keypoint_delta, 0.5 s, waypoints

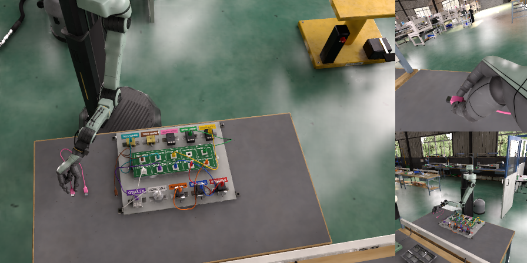R -443 1867 694, 23 63 -74, -96 0 -29, 4, tips 21 40 149, 21 73 150, 8 54 75, -14 52 68. Base. Camera 2754, 7 87 48, 100 -8 0

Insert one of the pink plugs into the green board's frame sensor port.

R512390519515426462524426464t501513496i502487496m500500501r500499501 B500500500
